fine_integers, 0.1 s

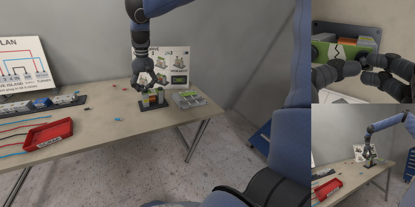R 637 -86 118, 0 0 -100, -11 99 0, 2, tips 0 -14 159, 15 14 161, -15 7 158. Base. Head -14 40. Camera 138 -25 433, 74 -18 -65, -24 -97 0
63747,-8635,11761,1794,-31317,-41,201,0,-1420,15910,1517,1371,16056,-1517,690,15817,0,0,0,-2460,6966

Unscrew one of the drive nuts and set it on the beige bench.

63505,-8280,11734,8689,-30171,-22,0,0,-939,15603,1517,850,15831,-1517,746,15798,-6,3,2,-2454,6966
